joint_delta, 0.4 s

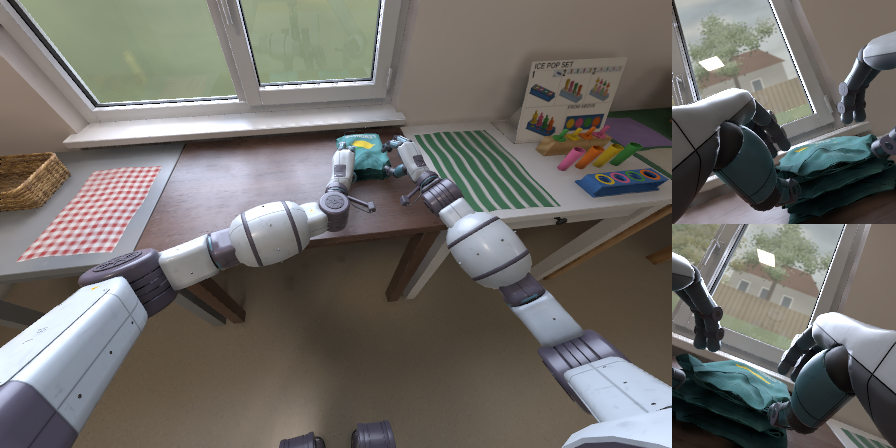R joints 44 38 -16 102 4 -13 44, 857 -281 87, 77 28 -57, 60 0 80, 42, tips 21 27 153, 30 89 155, 5 89 154. L joints 84 21 -81 95 -37 -58 104, 849 -148 82, 76 -31 -58, -61 0 -80, 42, tips 21 -27 153, 30 -89 155, 6 -89 154. Torso joints 379. Base. Head -8 52. Camera 228 -11 562, 61 -9 -79, -14 -99 0

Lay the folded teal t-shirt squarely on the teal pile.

R460519520542480494529503t500498500i500501500m500502500 L493520493547503473489502t500502500i500498500m500499500 B500500500 E500500
